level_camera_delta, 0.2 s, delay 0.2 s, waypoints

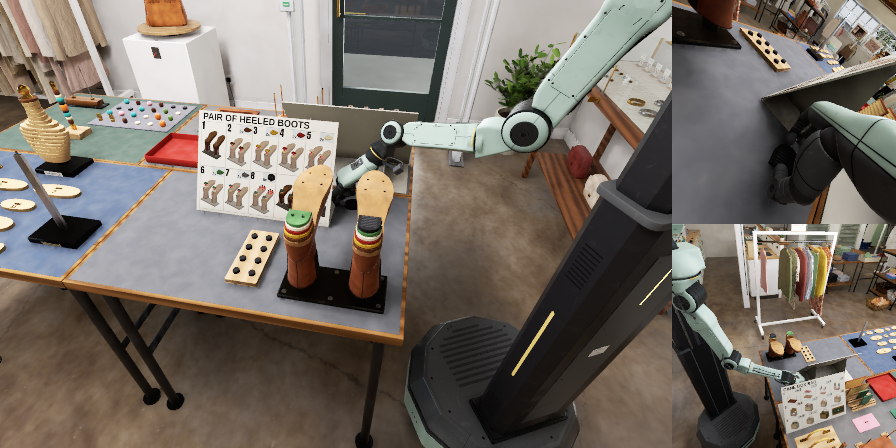R 55 710 920, 0 100 0, -99 0 -14, 22, tips 22 27 129, 23 84 131, 8 53 77, -13 50 69. Base. Camera 714, 0 65 76, 100 -1 0

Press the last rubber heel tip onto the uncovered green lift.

R510480500500500500485t500508498i501492498m500501499r499502498 B500500499
